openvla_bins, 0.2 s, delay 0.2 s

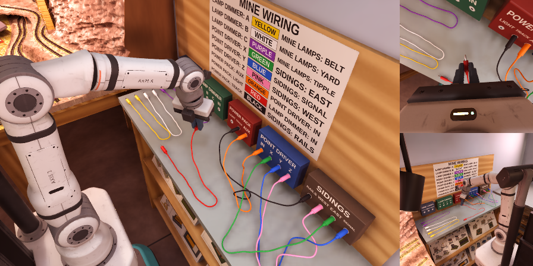R -8 -25 929, 12 54 83, 91 28 -31, 11. Camera 727, -2 -72 -69

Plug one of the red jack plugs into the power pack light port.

144 126 128 128 159 158 0
